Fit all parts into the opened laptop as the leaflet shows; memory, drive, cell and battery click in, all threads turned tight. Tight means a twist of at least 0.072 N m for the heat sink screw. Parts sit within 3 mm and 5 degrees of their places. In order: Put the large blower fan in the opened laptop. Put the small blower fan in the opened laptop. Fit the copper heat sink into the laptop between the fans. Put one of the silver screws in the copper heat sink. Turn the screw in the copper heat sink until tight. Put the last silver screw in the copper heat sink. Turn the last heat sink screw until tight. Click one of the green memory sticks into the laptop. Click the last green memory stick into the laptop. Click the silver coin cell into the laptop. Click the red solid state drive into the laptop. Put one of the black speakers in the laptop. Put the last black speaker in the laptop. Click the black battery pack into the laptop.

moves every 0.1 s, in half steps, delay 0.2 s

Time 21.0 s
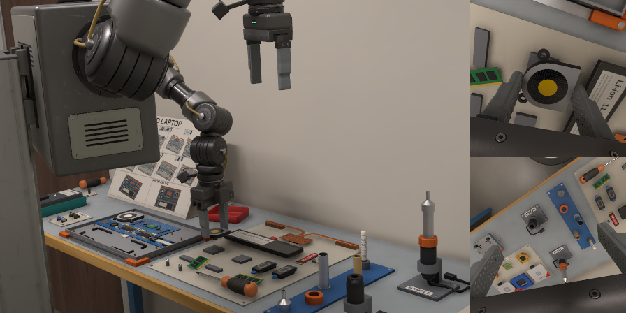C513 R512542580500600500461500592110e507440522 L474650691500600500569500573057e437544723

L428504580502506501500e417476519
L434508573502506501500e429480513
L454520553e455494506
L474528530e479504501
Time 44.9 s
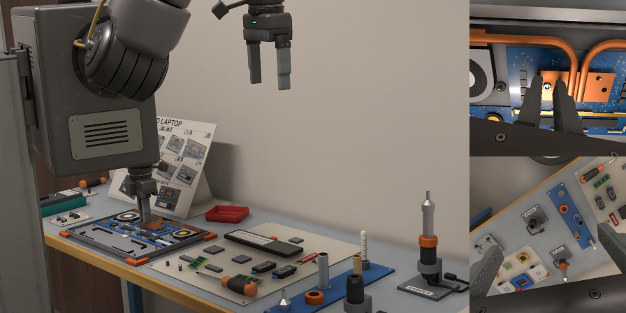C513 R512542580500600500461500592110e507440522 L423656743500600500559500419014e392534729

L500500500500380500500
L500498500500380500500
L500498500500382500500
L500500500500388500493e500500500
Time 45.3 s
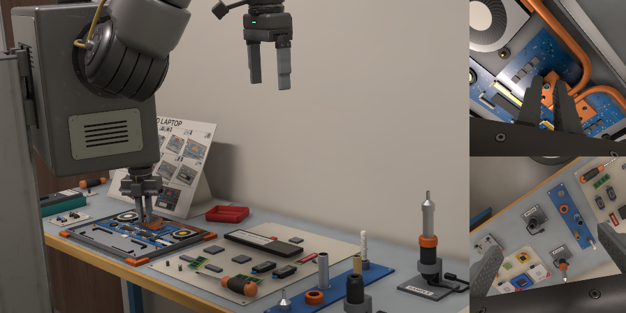C513 R512542580500600500461500592110e507440522 L423656743500600500599500486014e390536729

L500500500500428500500
L500500500500480500500
L501500498500542500500
L501500498500586500500
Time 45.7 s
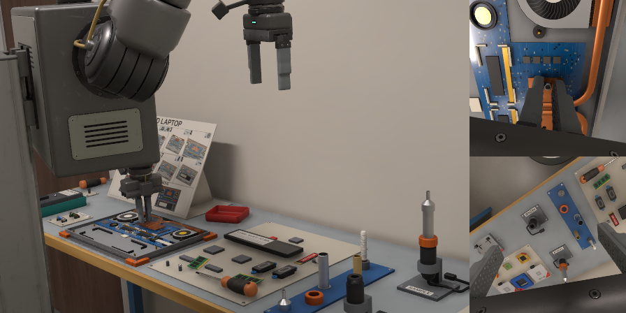C513 R512542580500600500461500592110e507440522 L423656743500600500585500553008e390536729

L501500498500610500500
L501500498500616500500
L501500498500618500500
L501498498500618500500e506494502
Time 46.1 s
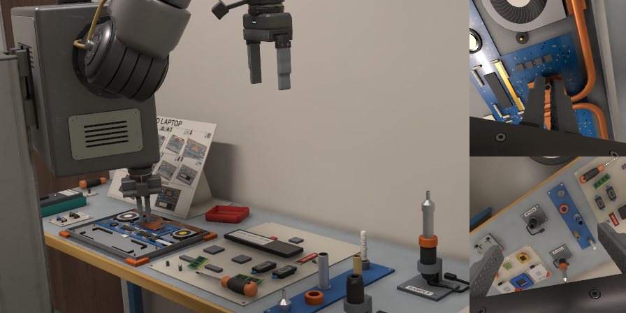C513 R512542580500600500461500592110e507440522 L423656743500600500600500510008e390536729

L503498500500616500500
L503498500500610500506
L503498500500574500500
L503498500500528500500
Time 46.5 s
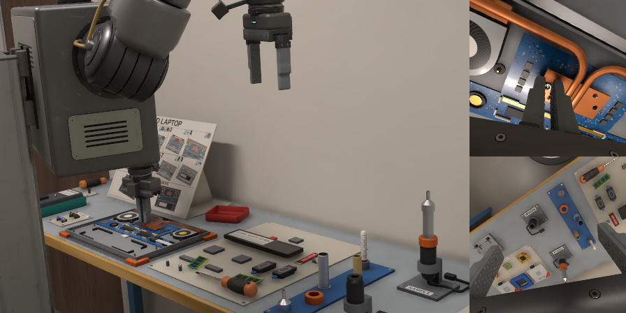C513 R512542580500600500461500592110e507440522 L423656743500600500576500435008e391535729

L498500499500464500500
L497500500500414500500
L497500500500386500500e500500500
L500500500500380500500
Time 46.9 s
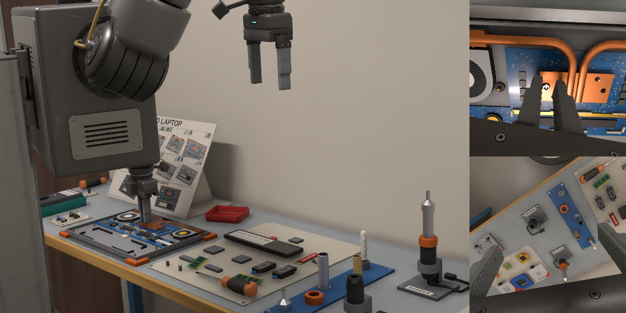C513 R512542580500600500461500592110e507440522 L424656743500600500558500419014e392535729

L501500498500380500500
L500500500500380500500
L499500502500382500500
L499500502500388500500
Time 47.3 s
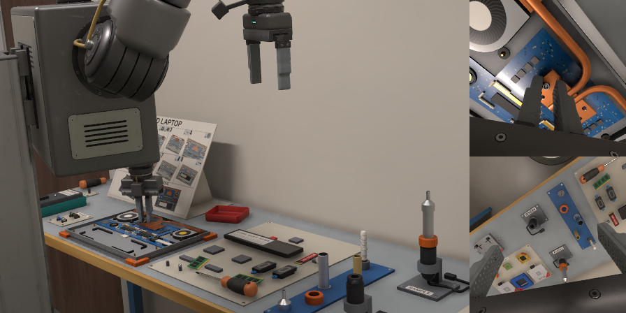C513 R512542580500600500461500592110e507440522 L423656743500600500599500486014e391535729

L500500500500424500500
hold
hold
hold
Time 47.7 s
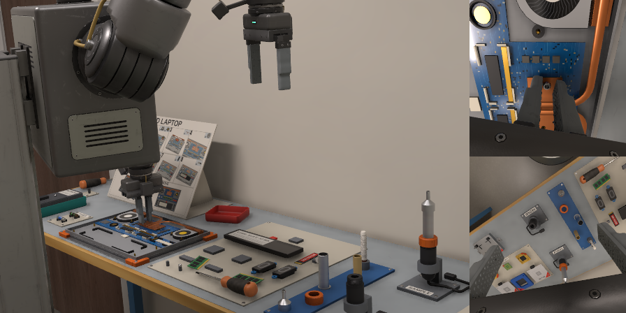C513 R512542580500600500461500592110e507440522 L423656743500600500584500554014e390536729

L500498500500502500493
L498498499500512500500
L498500499500548500500
L500500500501588498500
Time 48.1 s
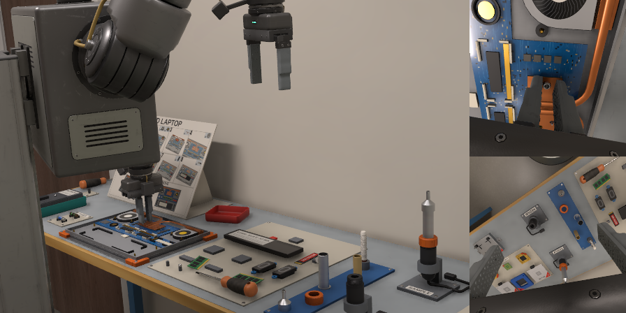C513 R512542580500600500461500592110e507440522 L423656743500600500584500555012e390536729

L500500500500610500500e506492502
L500500500500616500497
L502500501500616500500
L502500501500618500500
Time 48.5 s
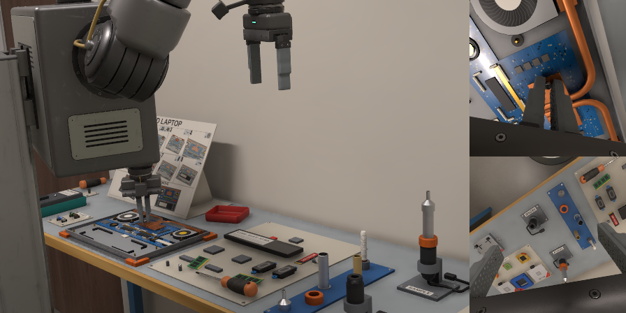C513 R512542580500600500461500592110e507440522 L423656743500600500600500499008e390536729

L502500501500616500500
L502500501500610500507
L503500500501574498500
L503500500501528498500
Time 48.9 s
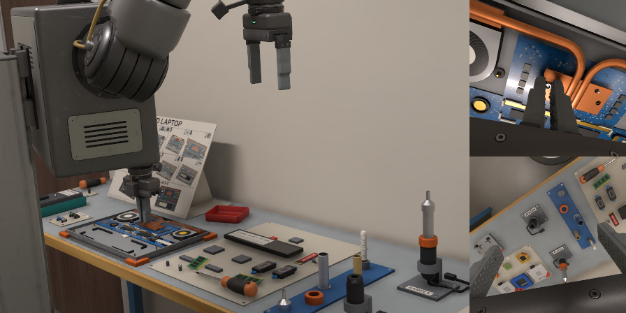C513 R512542580500600500461500592110e507440522 L423656743500600500569500428007e391535729

L501502498500464500500e504498501
L500500500500412500500
L500500500500386500500
L498500499500380500500
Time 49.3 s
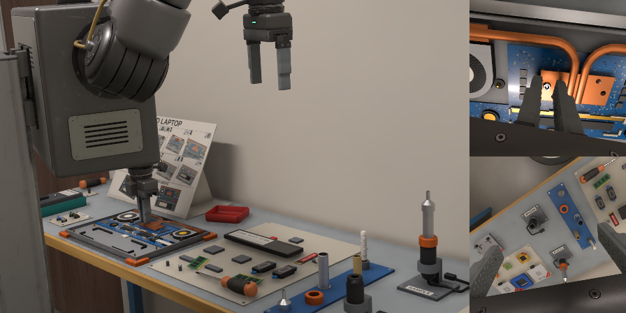C513 R512542580500600500461500592110e507440522 L423656743500600500565500424014e391535729

L498500499500380500500
L498498499500382500500
L500500500500380500500
L500500500500388500493e500500500
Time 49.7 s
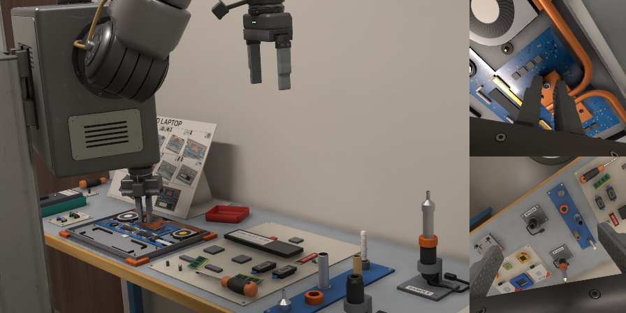C513 R512542580500600500461500592110e507440522 L423656743500600500600500495014e391536729

L500500500500428500500
L500498500500480500500
L500500500500542500500
L500500500500586500500
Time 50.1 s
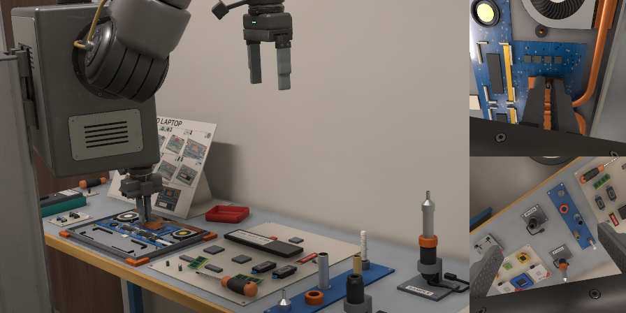C513 R512542580500600500461500592110e507440522 L423656743500600500584500554008e390536729

L500498500500610500497
L500498500500616500500
L500498500500616500500
L500498500500616500500e510492503
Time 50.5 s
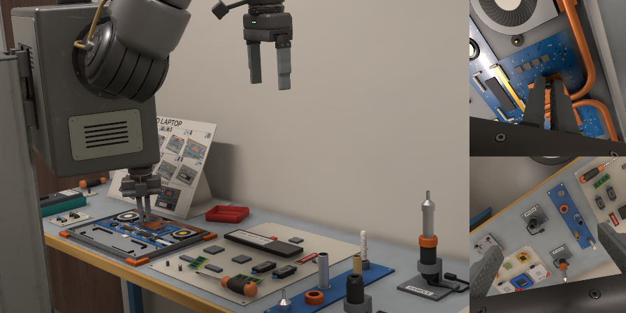C513 R512542580500600500461500592110e507440522 L423656743500600500600500499008e390536729

L502498501500618500500
L503498500500610500506
L503498500501576498500
L503498500501526498500
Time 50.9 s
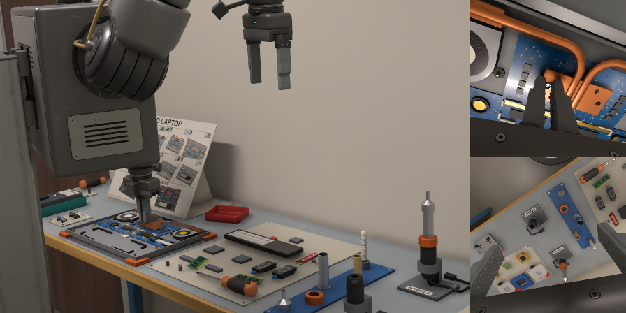C513 R512542580500600500461500592110e507440522 L423657743500600500569500428008e392535729

L498500499500462500500
L498500499500414500500
L498500499500388500500
L500500500500382500500
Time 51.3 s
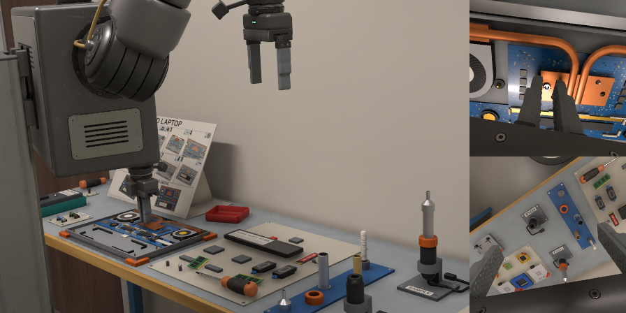C513 R512542580500600500461500592110e507440522 L423656743500600500566500425014e392535729

L500500500500382500500
L500500500500380500500
L498500499500380500500e500500500
L498498499500388500500
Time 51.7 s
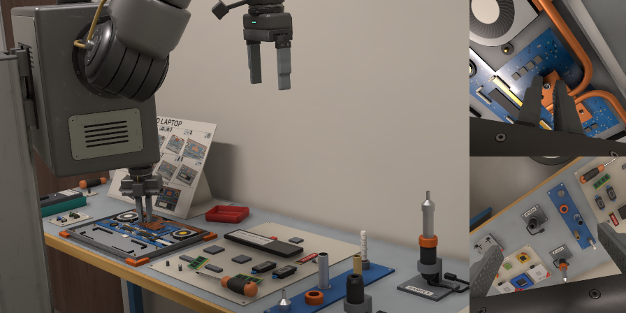C513 R512542580500600500461500592110e507440522 L423656743500600500600500495014e390536729

L502498501498426499500
L500500500
L500500500500494500500
hold
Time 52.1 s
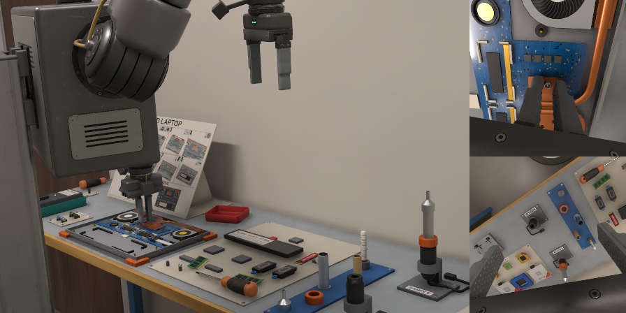C513 R512542580500600500461500592110e507440522 L423656743500600500583500555014e390536729

hold
L500500500500502500494
L500500500500512500500
L500500500500548500500
L500500500500588500500
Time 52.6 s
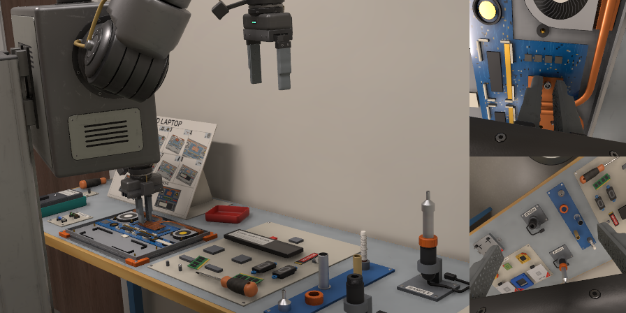C513 R512542580500600500461500592110e507440522 L423656743500600500583500556014e390536729

L500500500500610500497
L500500500500616500500
L500500500500616500500
L500500500501616498500e506490502
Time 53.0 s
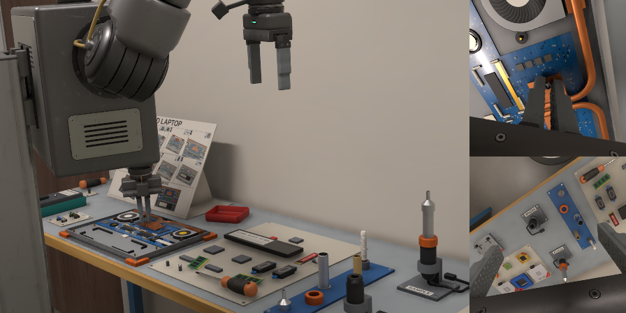C513 R512542580500600500461500592110e507440522 L423656743500600500600500509008e390536729

L500500500501616498500
L503500500500610500507
L503500500500574500500
L503500500500528500500
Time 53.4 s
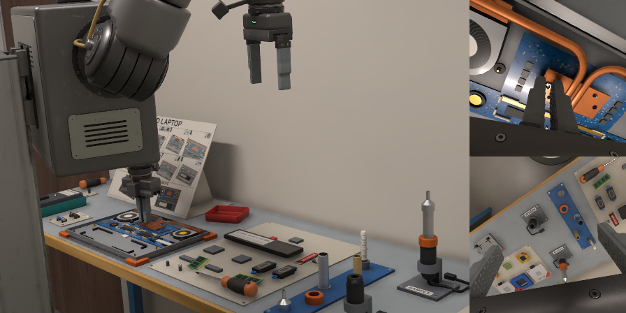C513 R512542580500600500461500592110e507440522 L423656743500600500576500435007e391535729

L498500499500464500500
L498498499500414500500
L498500499500388500500
L500500500500382500500
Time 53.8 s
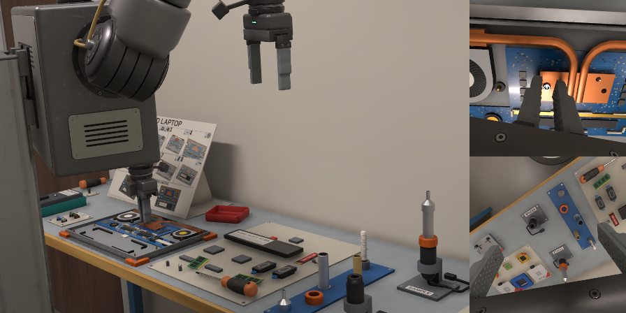C513 R512542580500600500461500592110e507440522 L423656743500600500559500419014e392535729

L500500500500380500500
L499500502500380500500
L500500500500382500500e500500500
L500498500500390500493
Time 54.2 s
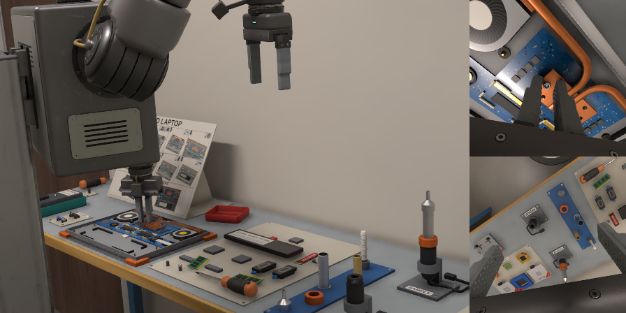C513 R512542580500600500461500592110e507440522 L423656743500600500599500486014e390536729

L501498498500428500500
L498500499500480500500
L500500500500542500500
L500500500500588500500
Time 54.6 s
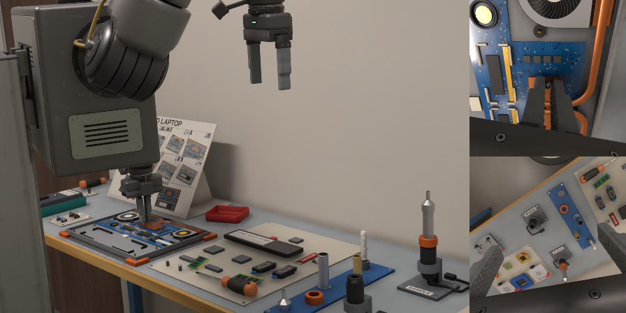C513 R512542580500600500461500592110e507440522 L423656743500600500585500553008e390536729

L500500500500612500497
L500500500500616500500
L500500500500616500500
L500500500500616500500e510494503
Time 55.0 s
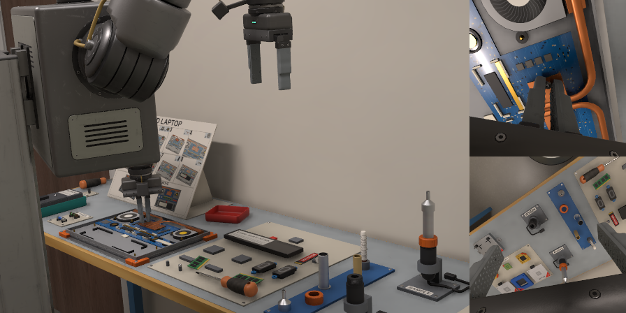C513 R512542580500600500461500592110e507440522 L423656743500600500600500509008e390536729

L500500500500616500500
L500500500500610500506
L500500500500574500500
L501500498500528500500
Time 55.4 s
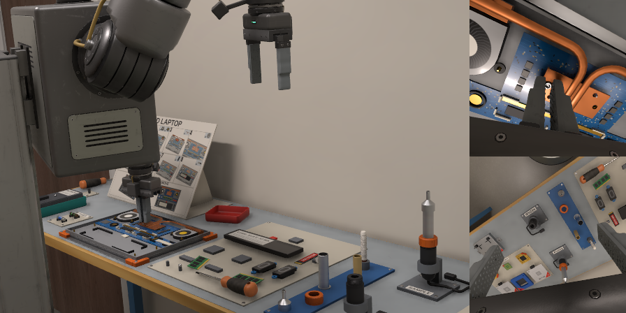C513 R512542580500600500461500592110e507440522 L423656743500600500576500435008e392535729

L501500498500464500500
L500500500500414500500
L500498500500386500500
L500498500500382500500
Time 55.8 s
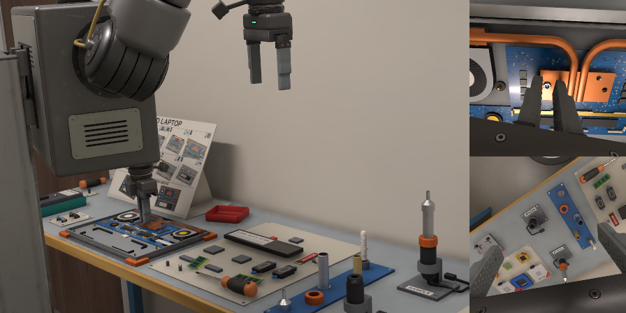C513 R512542580500600500461500592110e507440522 L423656743500600500559500419014e392535729

L500500500500380500500
L500500500500380500500e500498500
L500500500500380500500
L500498500500388500500
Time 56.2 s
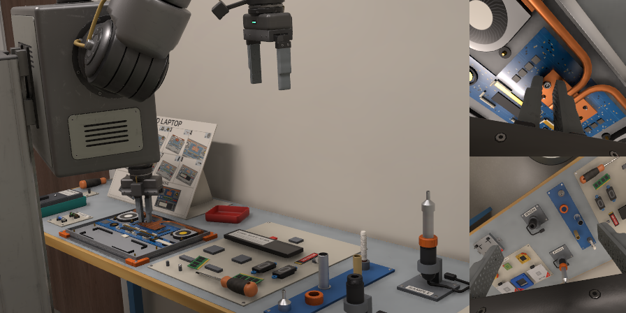C513 R512542580500600500461500592110e507440522 L423656743500600500599500485014e390536729

L498500499500426500500
L500500500500468500500
L500500500
hold
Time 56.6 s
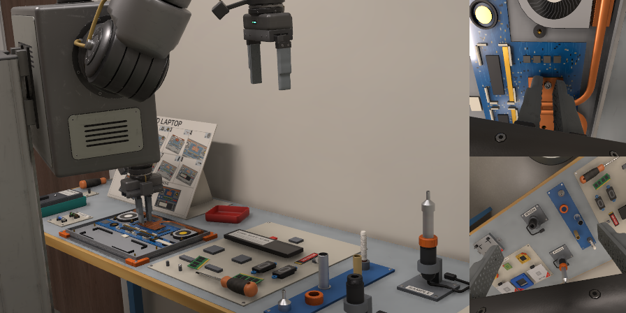C513 R512542580500600500461500592110e507440522 L423656743500600500584500554014e390536729

hold
L500500500500502500494
L500500500500512500500
L500500500500548500500
L501498498500588500500
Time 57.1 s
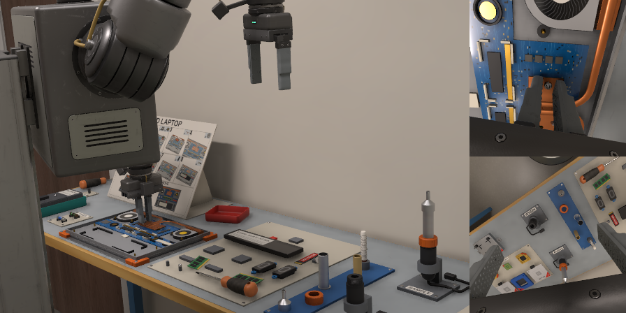C513 R512542580500600500461500592110e507440522 L423656743500600500583500556014e390536729

L501498498500610500497
L501500498500616500500
L501500498500618500500
L500500500501616498500e506490502
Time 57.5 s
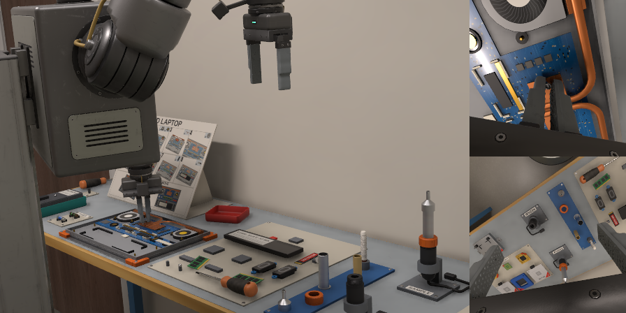C513 R512542580500600500461500592110e507440522 L423656743500600500600500510007e390536729

L501498498501616498500
L501498498500610500507
L501498498500574500500
L501498498500528500500
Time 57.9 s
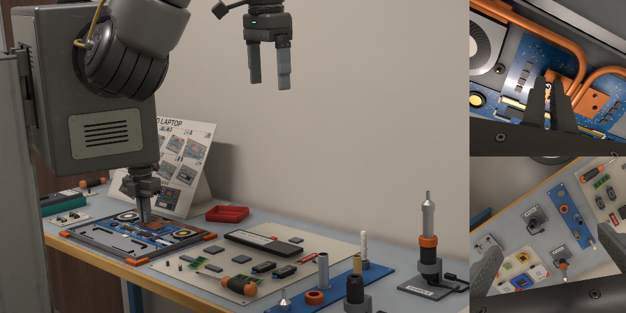C513 R512542580500600500461500592110e507440522 L423656743500600500576500435007e392535729

L498500499500464500500
L500500500500414500500
L499500502500386500500
L500500500500380500500
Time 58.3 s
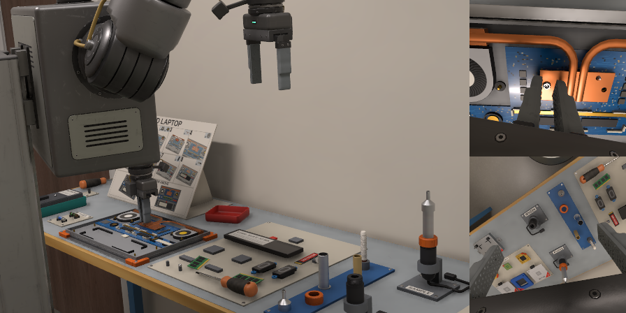C513 R512542580500600500461500592110e507440522 L423656743500600500558500419014e392535729

L498500499500380500500
L498500499500380500500
L500500500500382500500e500500500
L500500500500388500493
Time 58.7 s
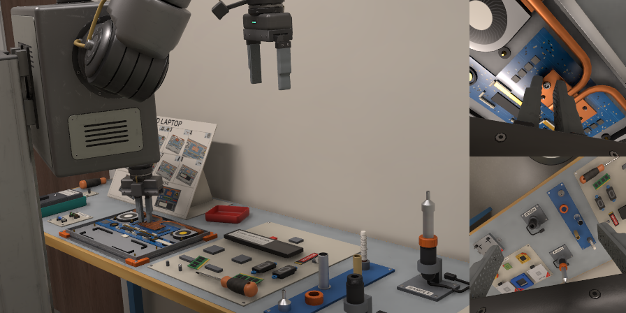C513 R512542580500600500461500592110e507440522 L423656743500600500599500486014e390536729

L502498501500428500500
L500500500500480500500
L500500500500542500500
L500500500500588500500
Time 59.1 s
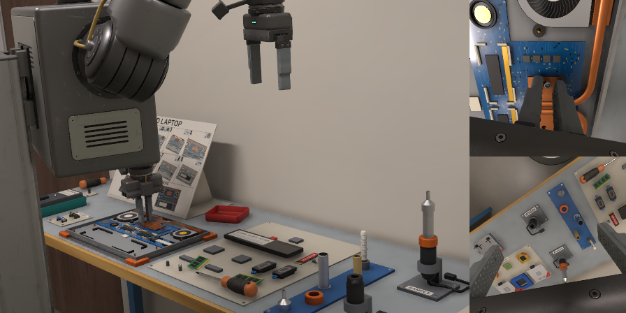C513 R512542580500600500461500592110e507440522 L423656743500600500585500553008e390536729

L500500500500612500497
L500500500500616500500
L500500500500616500500
L502500501500616500500e510492503
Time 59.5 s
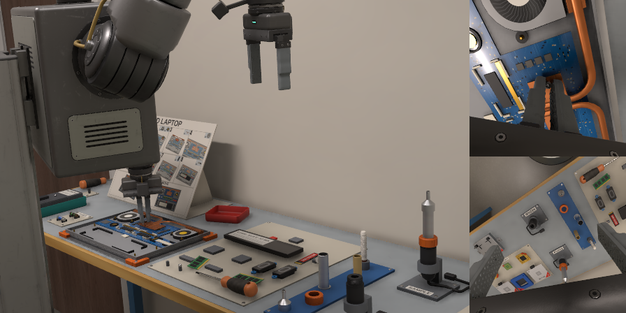C513 R512542580500600500461500592110e507440522 L423656743500600500600500509007e390536729

L502500501500616500500
L502500501500608500507
L502500501501576498500
L503500500501528498500
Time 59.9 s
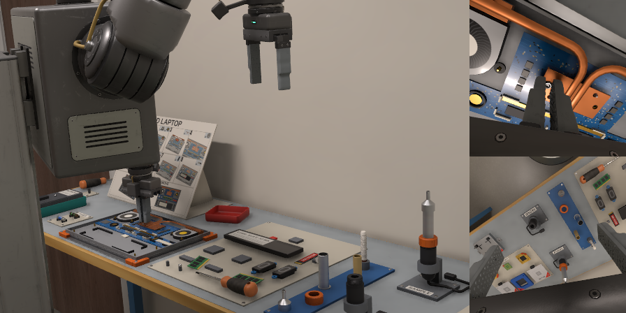C513 R512542580500600500461500592110e507440522 L423656743500600500576500435007e392535729

L498498499500464500500
L498498499500414500500
L498500499500386500500
L500500497500382500500
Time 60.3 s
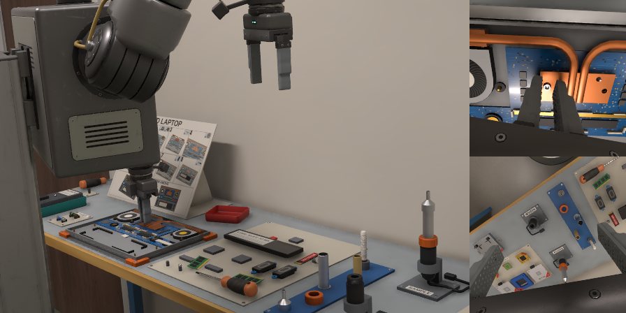C513 R512542580500600500461500592110e507440522 L423656743500600500559500419014e392535729

L500500500500380500500
L500500500500380500500e498500499
L500500500500380500500
L500498500498390499500
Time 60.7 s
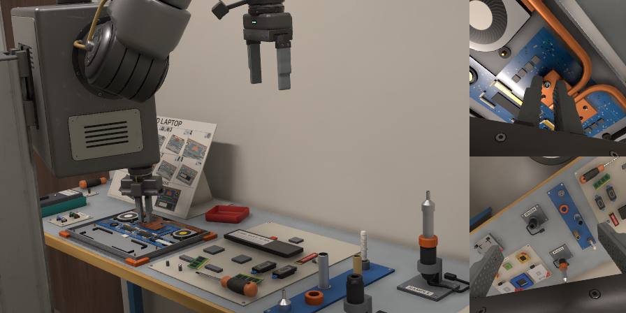C513 R512542580500600500461500592110e507440522 L423656743500600500599500485014e390536729

L500500500500426500500
hold
L500500500500494500500
hold
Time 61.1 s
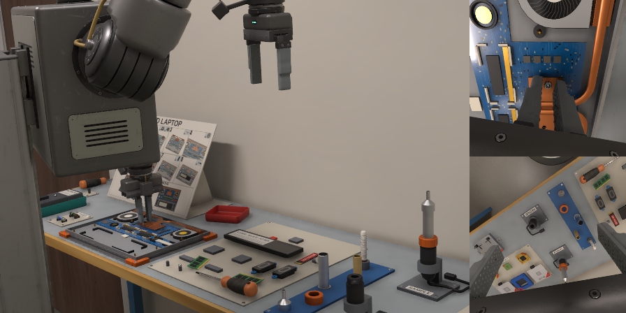C513 R512542580500600500461500592110e507440522 L423656743500600500584500554014e390536729

hold
L500500500500502500493
L500500500500512500500
L501500498500548500500
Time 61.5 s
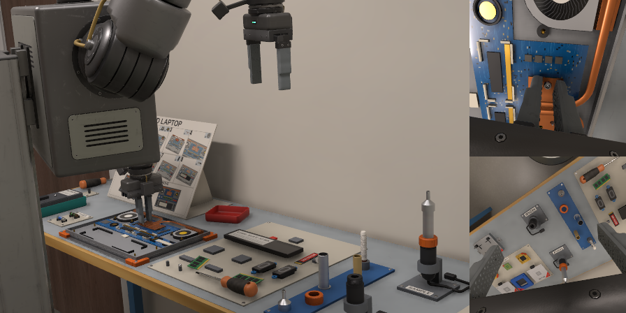C513 R512542580500600500461500592110e507440522 L423656743500600500583500556014e390536729

L501500498500588500500
L501500498500610500500
L501500498500616500497e510492503
L501500498500616500500
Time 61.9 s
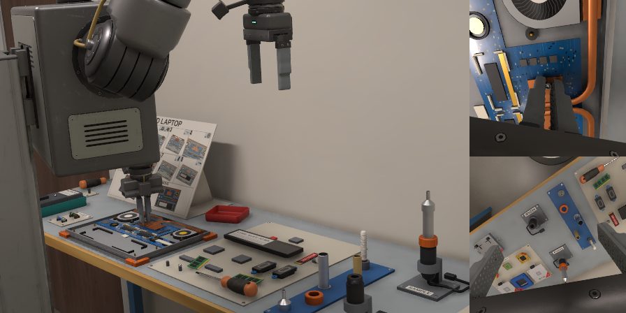C513 R512542580500600500461500592110e507440522 L423656743500600500596500529008e390536729

L501500498500616500500
L501500498500618500500
L501500498500610500507
L501498498500574500500
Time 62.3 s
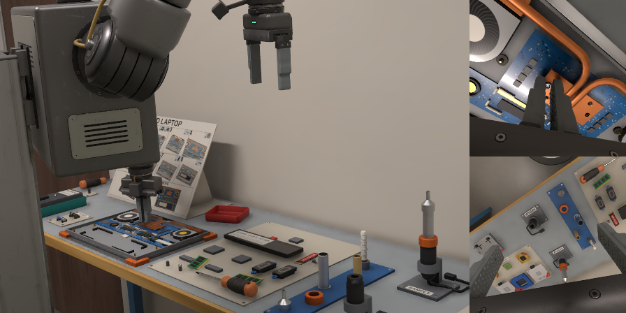C513 R512542580500600500461500592110e507440522 L423656743500600500588500452007e391535729

L501498498500528500500
L500500500500464500500
L498500499500414500500
L497500500500386500500
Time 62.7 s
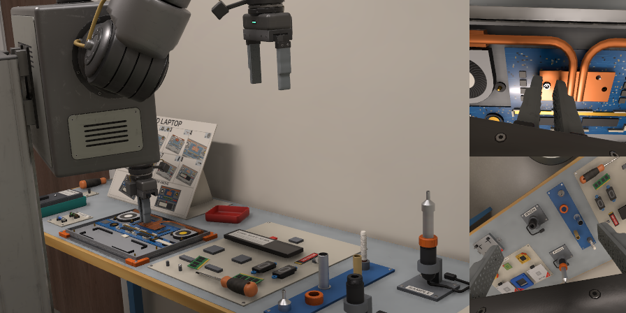C513 R512542580500600500461500592110e507440522 L423656743500600500552500414014e392535729

L497500500500382500500
L499500502500382500500e500500500
L500500500500382500500
L503498500500380500500
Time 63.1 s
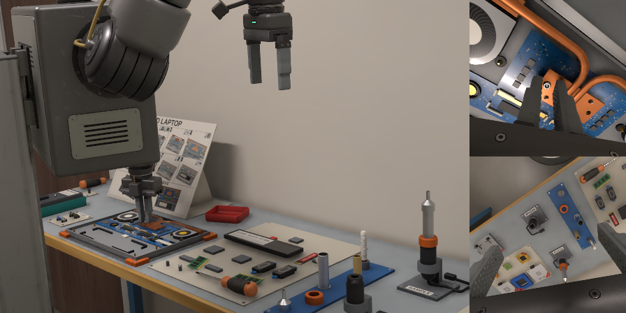C513 R512542580500600500461500592110e507440522 L423656743500600500594500466014e391536729

L500500500500388500493
L500500500500428500500
L498500499500478500500
L498498499500542500500
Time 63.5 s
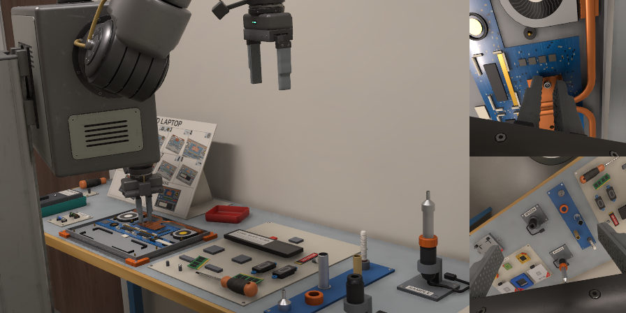C513 R512542580500600500461500592110e507440522 L423656743500600500590500543014e390536729

L500498500500588500500
L500498500500612500500
L500498500500616500497e506494502
L500498500501616498500
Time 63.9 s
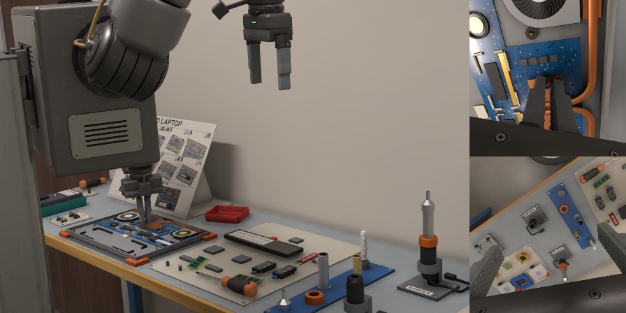C513 R512542580500600500461500592110e507440522 L423656743500600500596500529008e390536729

L500498500501616498500
L500498500500616500500
L500498500500610500507
L500498500500576500500e510494503
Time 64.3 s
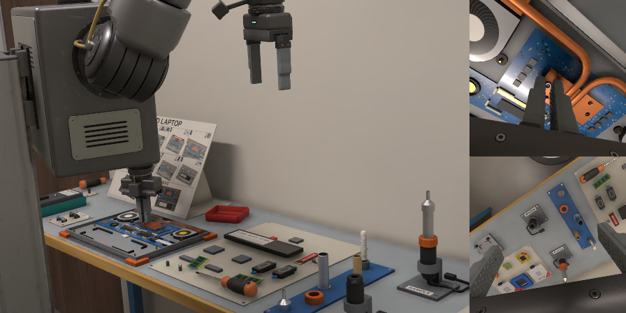C513 R512542580500600500461500592110e507440522 L423657743500600500587500451007e391535729

L501498498501526498500
L503498500501464498500
L498500499500414500500
L498500499499388502500
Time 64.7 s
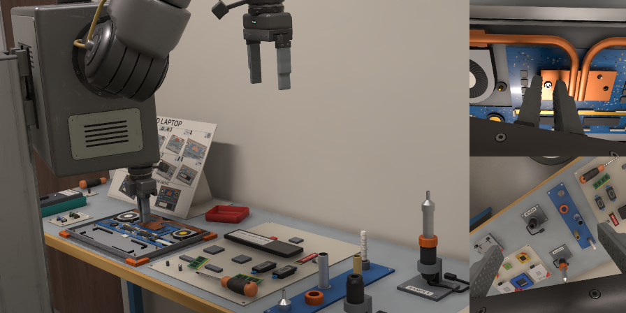C513 R512542580500600500461500592110e507440522 L423656743500600500552500414014e392534729

L500500500500382500500
L500500500500380500500
L498500499500380500500
L500500500500380500500
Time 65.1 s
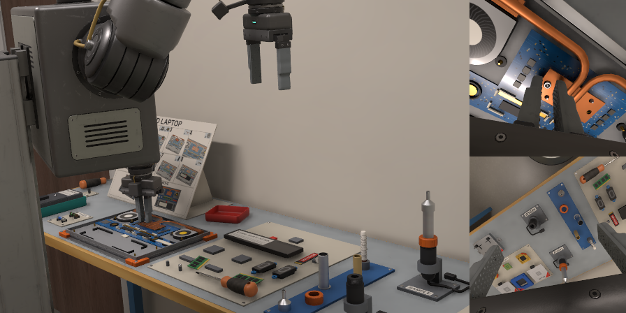C513 R512542580500600500461500592110e507440522 L423656743500600500594500465014e391535729

L500500500500388500500
L500500500500426500500
hold
L500500500500494500500
